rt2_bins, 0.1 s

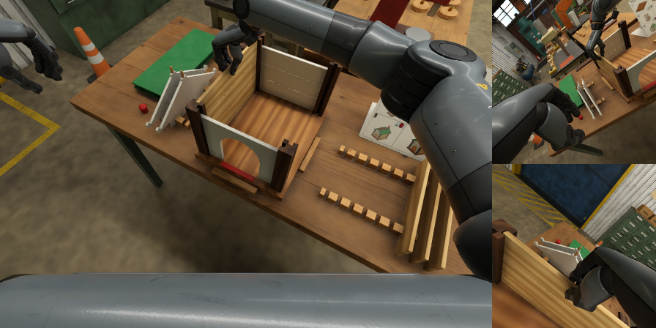R 691 51 233, -3 1 -100, 44 90 0, 4, tips 17 35 123, 24 55 125, 6 55 124, -13 54 121. L 477 382 381, 0 0 -100, -91 42 0, 22, tips 17 -27 124, 25 -66 125, 6 -66 124, -14 -66 121. Base. Head 0 60. Camera 116 0 687, 50 0 -87, 0 -100 0

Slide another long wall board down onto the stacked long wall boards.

0 128 128 128 128 128 128 255 127 119 131 128 134 130 128 130 129 128 130 129 128 128 128 128 128 128 196 128 128 128 128 128 128 128 128 128 128 128 128 128 128 128 128 128
